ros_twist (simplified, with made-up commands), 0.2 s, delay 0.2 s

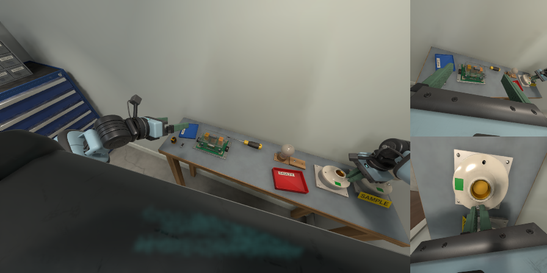R 517 -520 64, -1 0 -100, 97 24 -1, 8. L 419 246 280, 80 -39 -44, -30 -91 27, 110. Base. Camera 83 22 640, 63 19 -75, 29 -96 0

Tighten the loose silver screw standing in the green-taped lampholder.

right_twist: {linear: {x: -0.010, y: 0.006, z: 0.000}, angular: {x: 0.00, y: 0.01, z: -2.15}}
right_gripper: {position: 0.000}
left_twist: {linear: {x: 0.000, y: 0.000, z: 0.000}, angular: {x: 0.00, y: 0.00, z: 0.00}}
left_gripper: {position: 0.110}
cmd_vel: {linear: {x: 0.000, y: 0.000}, angular: {z: 0.00}}
